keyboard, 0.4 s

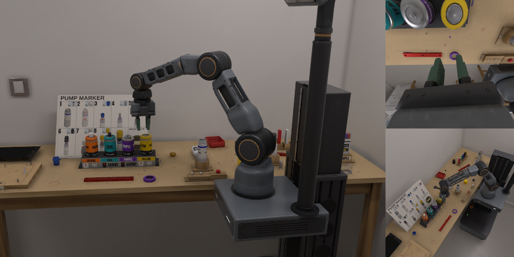R -200 453 1529, 0 100 0, 96 0 28, 28. Base. Camera 647, 0 29 96, 100 -1 0

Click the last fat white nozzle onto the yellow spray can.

B -114 1 -0.9
